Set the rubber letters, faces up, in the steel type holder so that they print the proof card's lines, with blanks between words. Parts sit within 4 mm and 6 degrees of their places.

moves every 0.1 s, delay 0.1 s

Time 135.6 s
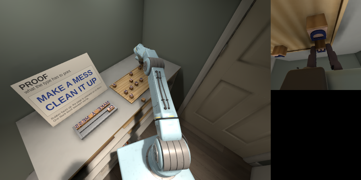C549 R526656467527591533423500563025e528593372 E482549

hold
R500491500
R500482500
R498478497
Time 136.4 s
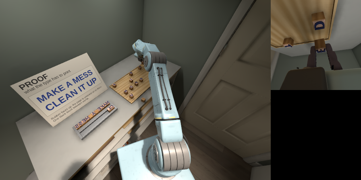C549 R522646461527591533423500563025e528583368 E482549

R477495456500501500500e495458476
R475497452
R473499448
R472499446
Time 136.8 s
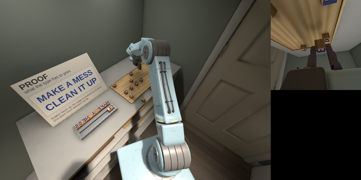C549 R511644438527590533423499564025e524560355 E482549

R472500445499501500500
R471500444
R472500446
R472500446
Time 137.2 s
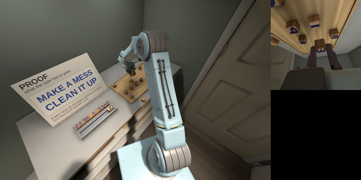C549 R500644416527591533423499564025e518550345 E482549

R471500445
R471500446499501499500
R472500446
R472499446500501500500
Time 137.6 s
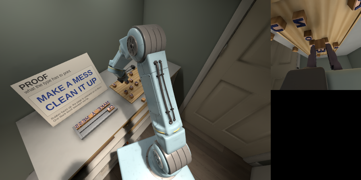C549 R486644389528591532424500565025e509540330 E482549

R471499445
R471500445
R471501446
R472502445
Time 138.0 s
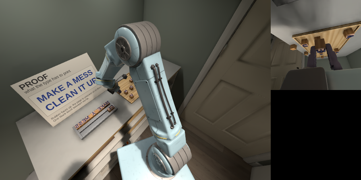C549 R475644368527591532424500565025e504537321 E482549

R471503444500501499500
R474504449
R478504458499501500500
R483502468
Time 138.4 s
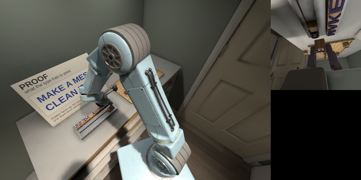C549 R462645343528591532425500566025e495536311 E482549

R489501479
R494501488
hold
hold
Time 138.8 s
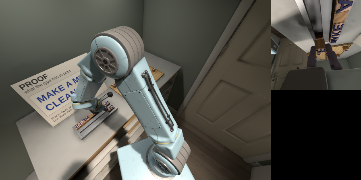C549 R459646337528591531425500566025e493536309 E482549

hold
hold
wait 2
R499505499
R498510499
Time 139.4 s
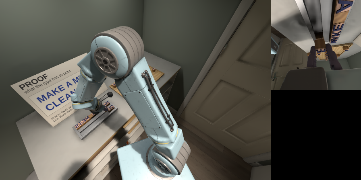C549 R459646337528591531425500566025e493536309 E482549

R498513499
R499513500
R500513500
R500512500
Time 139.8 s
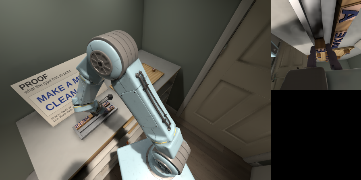C549 R458652337528591531425500566025e489539311 E482549

R501510501
R502508502
R502507503
R501504501e499502505
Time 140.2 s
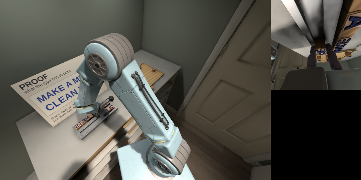C549 R459656337528591531425501566025e487541312 E482549

Re500501504
hold
hold
R500500501500500500510
R500500501500500500509
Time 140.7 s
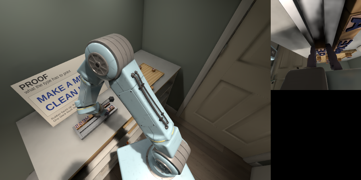C549 R459656337528591531425500566025e487542313 E482549

hold
hold
hold
R500497500
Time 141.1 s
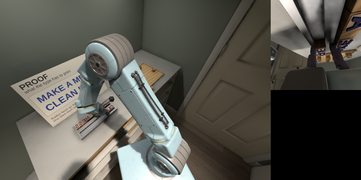C549 R459656338528591531425500566034e487542314 E482549

R500494499
R501488499
R500484501
R500484504
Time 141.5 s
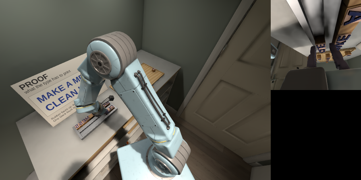C549 R459652337528591531425500566034e490539312 E482549

R500487509499499501500
R501490521496498504500
R502493534493498506500
R502496546490497508500
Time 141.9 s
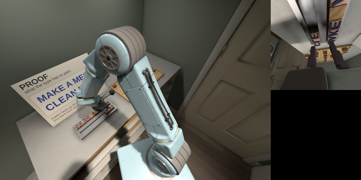C549 R459647346523594527424500565034e497537315 E482549

R502499554488495509500
R503501557488495510500
R504502558488496510500
R505504558487495510500
